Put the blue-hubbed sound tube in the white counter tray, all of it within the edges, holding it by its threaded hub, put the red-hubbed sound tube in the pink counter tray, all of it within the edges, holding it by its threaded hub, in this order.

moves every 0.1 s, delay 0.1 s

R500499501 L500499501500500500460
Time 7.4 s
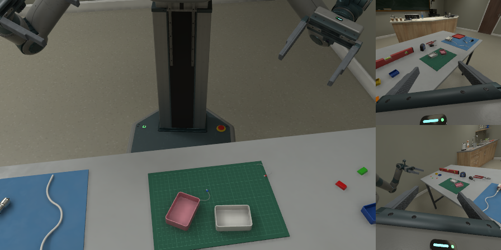C545 R425611453587528460452535419128e365663526 L576634436441539429420485558128e628665545

L495501494501498499460
L488503483502495497460
L478506469504491495460
L470508458505487494460e489501439
L463510450507484493466e476504423
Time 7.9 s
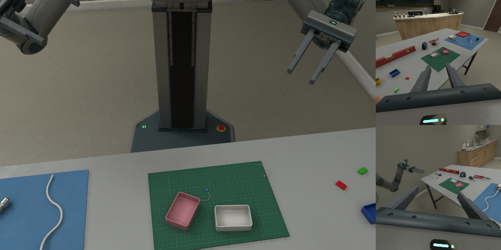C545 R425611453587528460452535420128e365663526 L571636429447543427416486552037e628665539

L459512445508482493500e460506412
L456513444508481492500e447505408
L454514444509480493500
L452516446509480493500
L450518449510480494500e441486425
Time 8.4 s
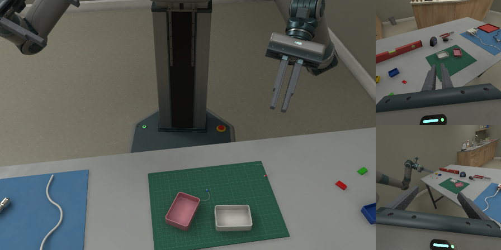C545 R425611453587528460452535420128e365663526 L556641407470556423405490529015e611667503

L449521452511481494500e457471430
L449524455511481495500e467460433
L449530459511480496500e468456437
L449536465511480497500e463456443
L452541473511481497500e459462453
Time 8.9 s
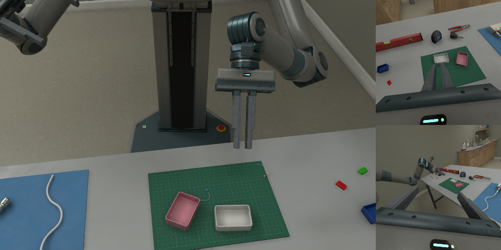C545 R425611453587528460452535420128e365663526 L532653384500571429400496496015e592656472

L457544482510482498500e459468463
L467542491508486499500e467476474
L477536497506490500500e479483484
L487526501e490490491
hold
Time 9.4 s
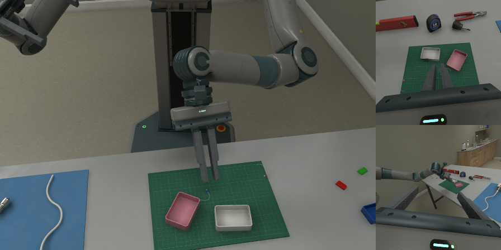C545 R424611453587528460452535420128e365663526 L516671377517578440404501474015e577643456

hold
L500500501
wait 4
L502498502
hold
hold
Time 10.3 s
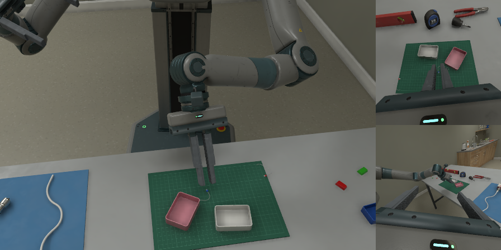C545 R424611453587528460452535420128e365663526 L515673377516579441404500473015e576642456

hold
L502509501500499500500e502498500
L503518501e506496499
L503523501e508496499
L503520501e506497499
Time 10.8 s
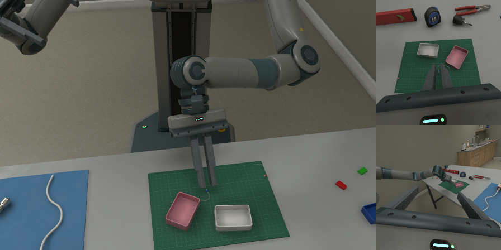C545 R424611453587528460452535420128e365663526 L515675377517579441404500473015e577641456

L502514501e505496499
L501509501e503495498
Le502495498
hold
L501500501
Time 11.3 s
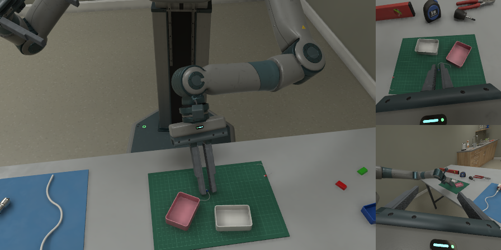C545 R424611453587528460452535419128e365663526 L516682377517579441404500472015e579639455

hold
hold
L501500501500500501485
hold
hold
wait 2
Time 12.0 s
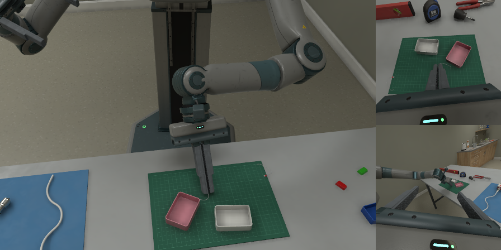C545 R424611453587528460452535420128e365663526 L516682377516579441404499472004e580639455

hold
L502491501500500499500e500489494
L503482500e503477488
L506470494500503499500e512463484
L511467488501507500500e520460486
L521472476501512500500e529465493
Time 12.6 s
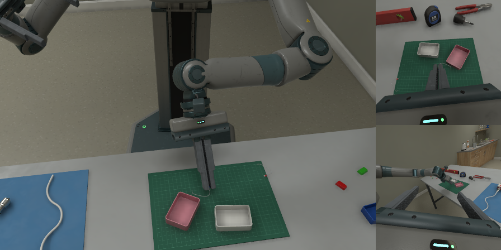C545 R424611453587528460452535420128e365663526 L516677377517579441404501473004e582633452

L529482467501514501500
L533494463500514501500
L531501465500513501500
L524508473500511500500
L518510481499509500500
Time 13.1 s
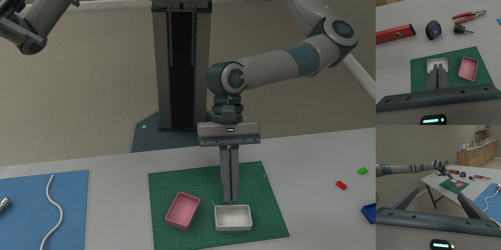C545 R425611453587528460452535420128e365663526 L527671364506580440400501491004e594622452

L510508490
hold
hold
hold
hold
L500508501
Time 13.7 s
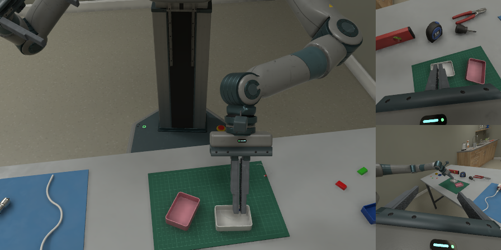C545 R425611453587528460452535420128e365663526 L532674358501579439400501499004e597622453

L500516501500501501500
L500519501
L501515501
L501510501
L501506502
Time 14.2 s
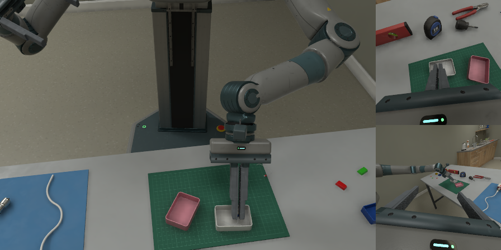C545 R425611453587528460452535420128e365663526 L532680358500579439400500500004e597625454

hold
L501500501
hold
hold
L500499501500500500511
hold
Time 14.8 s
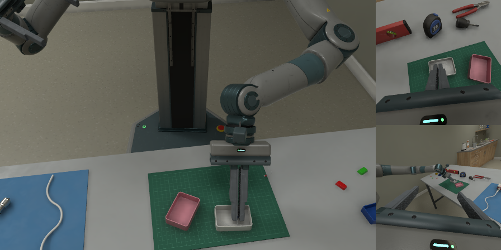C545 R425611453587528460452535420128e365663526 L532681358500579439400500500004e597626455

hold
hold
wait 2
L501490501
L502481502500501500500
L504473505500507500500
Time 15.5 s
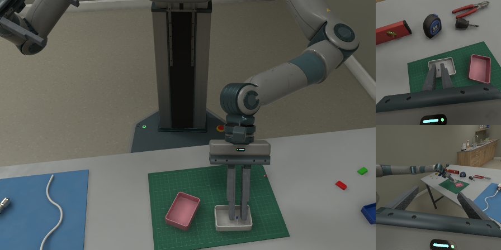C545 R425611453587528460452535420128e365663526 L531680358500579439400500500015e597626454

L506473510500514500500
L511475518500522500500
L515479525501528500500
L520485531501532500500
L522490535501534501500
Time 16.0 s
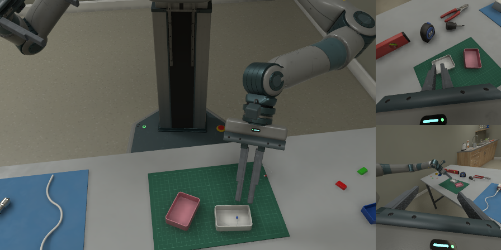C545 R424611453588527460452535419128e365663526 L534670363487580441403501522015e609620458

L523494538501535501500
L523497539501536500500e542483529
L523501539501535500500
L522504536501534500500
L519507532501530500500
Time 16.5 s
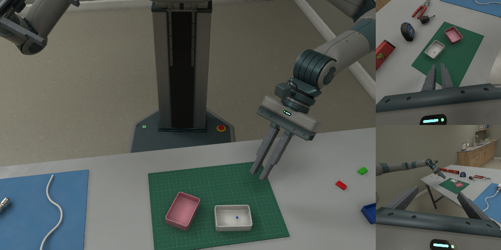C545 R425611453587528460452535419128e365663526 L545668381458580458430501571015e629613471

L516508527501526500500
L511510521501521500500
L507510514501516500500
L503507508500510500500
hold
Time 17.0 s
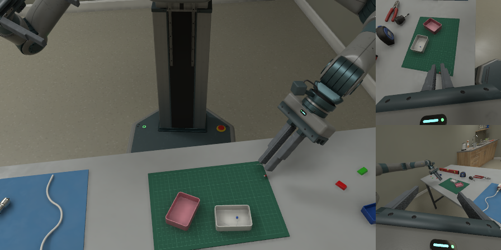C545 R425611453587528460452535420128e365663526 L550672390447581475457500590015e634613477

hold
hold
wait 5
L499509500
L499518499
L500523500501500500500
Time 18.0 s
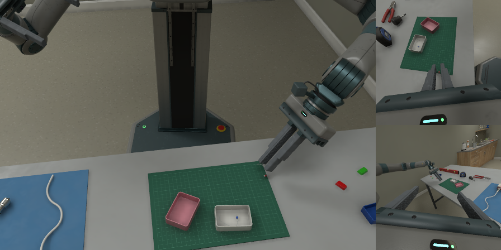C545 R425611453587528460452535420128e365663526 L550673390446581476460500591015e634613477

L500520500
L501514500
L500509501
L500504501
L500501501
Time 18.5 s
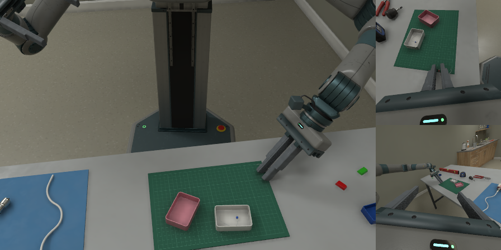C545 R425611453587528460452535420128e365663526 L550682390446581477460499592015e632617477

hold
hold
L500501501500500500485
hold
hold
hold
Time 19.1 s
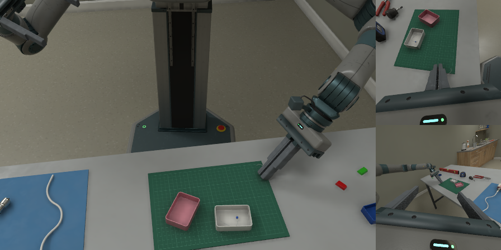C545 R425611453587528460452535420128e365663526 L550682390446581476459500591004e632617477

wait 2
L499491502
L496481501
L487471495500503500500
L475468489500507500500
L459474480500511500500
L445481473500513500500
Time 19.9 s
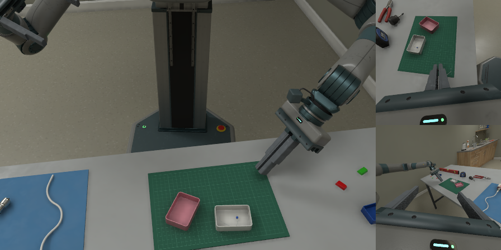C545 R425611453587528460452535420128e365663526 L548676389446581477461500592005e630615474

L436489467500514499500
L432494465500514499500
L432498466499514499500
L435501468499514500500
L442504471499513500500
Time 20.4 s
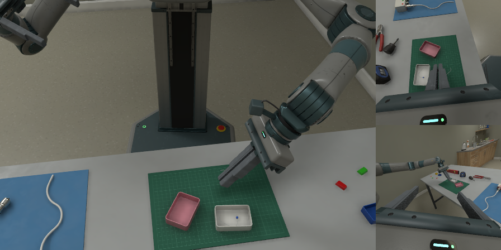C545 R425611453587528460452535420128e365663526 L520670374442581491483499599004e603614453

L450506475499511500500
L462509481499508500500
L473510486498506499500
L486508493
hold
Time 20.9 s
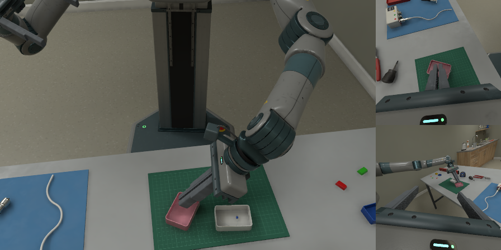C545 R424611453587528460452535420128e365663526 L499673363441581501499499600004e571612442

hold
hold
hold
hold
hold
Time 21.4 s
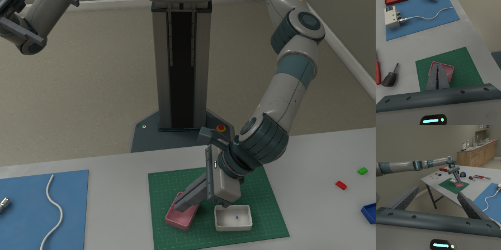C545 R425611453587528460452535420128e365663526 L498674362442581500500500600004e568612442

hold
hold
L502499502
hold
hold
hold
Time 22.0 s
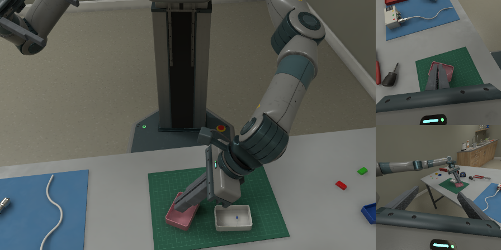C545 R424611453587528460452535420128e365663526 L498674362442581500500500600004e568612442

L501506501500500501500
L501514501
L501517501500501501500
L501514501
L501508501
L500505502
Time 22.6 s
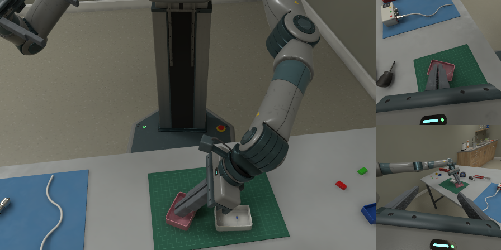C545 R424611453587528460452535420128e365663526 L498679362441581501501500600004e565614442

hold
L501500502
hold
hold
L501499502500500500511
hold
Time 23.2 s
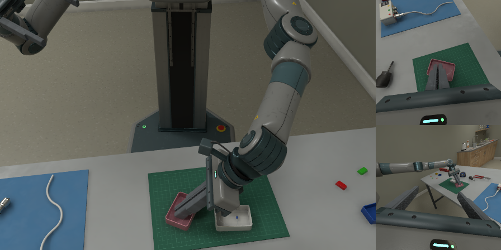C545 R424611453587528460452535420128e365663526 L498681362441581501501500600004e564615442

hold
hold
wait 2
L501490502
L501481502500499501500
L502470502
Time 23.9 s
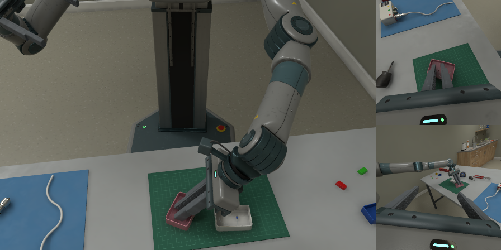C545 R424611453587528460452535420128e365663526 L498680362441581501501500600015e565615442

L502463504
L503454507500500502500
L504449511500500504500
L507449517500500504500
L509454523500501504500
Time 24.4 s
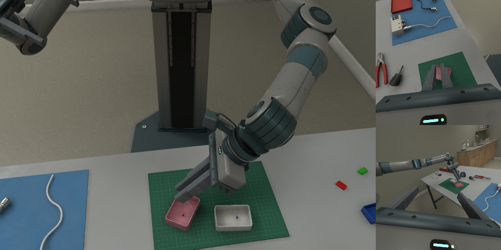C545 R424611453587527460452535419128e365663526 L499662364439579500500500600015e574609442

L509466528500501504500
L509477528
L507489521
L504495511501500502500
hold
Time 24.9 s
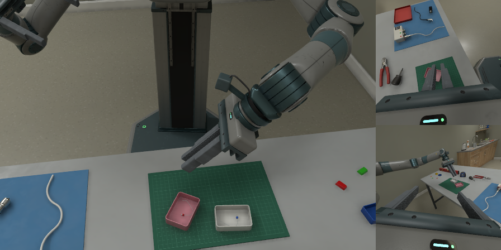C545 R425611453587527460452535419128e365663526 L502651374436577500500501600015e590607446

hold
hold
L501499502
hold
hold
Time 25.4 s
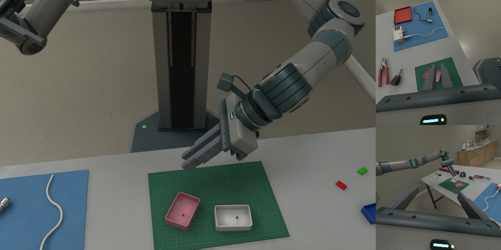C545 R425611453587528460452535420128e365663526 L502651374435576500500500600015e591607446

hold
hold
hold
hold
hold
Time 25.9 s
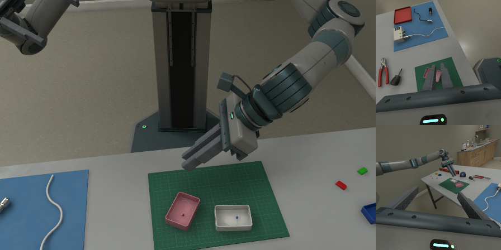C545 R425611453587528460452535420128e365663526 L502651374435576500500500600015e591608446

done
